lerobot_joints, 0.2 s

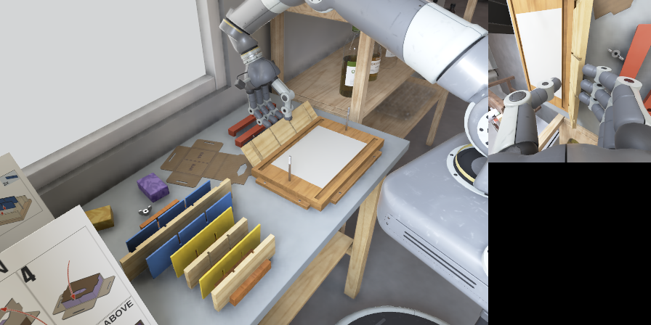R joints -6 64 -8 59 -34 107 -48, 637 -4 91, -51 -13 -85, 82 22 -52, 36, tips 0 -28 175, 30 31 178, 0 31 178, -30 31 177. Torso joints 805. Camera -114 569 675, 67 -39 -62, -55 -84 -6
{"j1.pos": -6.3, "j2.pos": 64.2, "j3.pos": -7.6, "j4.pos": 58.6, "j5.pos": -34.3, "j6.pos": 107.1, "j7.pos": -47.9, "grip.pos": 24, "thumb_x.pos": 0.0, "thumb_y.pos": -28.1, "thumb_z.pos": 174.6, "index_x.pos": 30.3, "index_y.pos": 31.1, "index_z.pos": 177.6, "middle_x.pos": 0.0, "middle_y.pos": 31.1, "middle_z.pos": 177.5, "ring_x.pos": -30.3, "ring_y.pos": 31.1, "ring_z.pos": 177.4, "t1.pos": 804.6}

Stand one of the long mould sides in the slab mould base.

{"j1.pos": -6.8, "j2.pos": 65.0, "j3.pos": -8.2, "j4.pos": 57.1, "j5.pos": -36.3, "j6.pos": 110.8, "j7.pos": -49.7, "grip.pos": 25, "thumb_x.pos": 0.0, "thumb_y.pos": -32.1, "thumb_z.pos": 175.6, "index_x.pos": 30.3, "index_y.pos": 30.0, "index_z.pos": 177.3, "middle_x.pos": 0.0, "middle_y.pos": 29.9, "middle_z.pos": 177.3, "ring_x.pos": -30.3, "ring_y.pos": 29.9, "ring_z.pos": 177.3, "t1.pos": 804.6}
